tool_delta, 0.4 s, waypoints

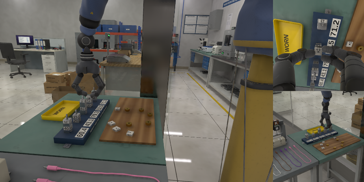R -227 286 791, 0 100 0, 100 0 0, 16, tips 0 -21 159, 15 18 160, -15 18 160. Base. Camera 373, 1 31 95, 100 -3 0

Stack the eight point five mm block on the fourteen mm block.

R500500510500500500485t500509496i500493497m500493497 B500500500
